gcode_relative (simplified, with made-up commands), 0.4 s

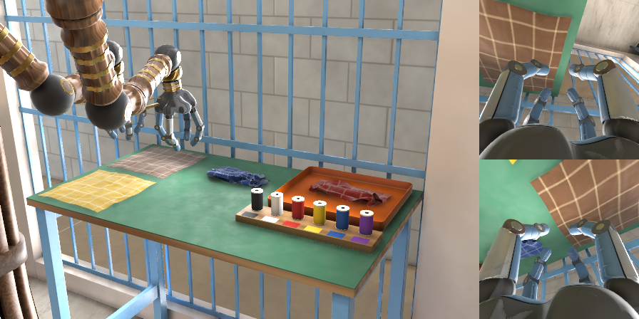R 731 7 79, 14 -2 -99, 97 22 13, 60, tips 0 -40 179, 40 0 179, 0 39 179, -40 0 179. L 730 253 78, 14 1 -99, -83 55 -11, 60, tips 0 40 179, 40 0 179, 0 -40 179, -40 0 179. Base. Camera -658 -1056 618, 81 49 -33, 51 -86 -2

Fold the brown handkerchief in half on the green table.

T1 G91 G1 X6.6 Y-8.1 Z0.2 A1.6 B1.8 C-15.0 S60.3
T2 G91 G1 X6.4 Y4.0 Z0.4 A-0.5 B1.9 C5.0 S59.8
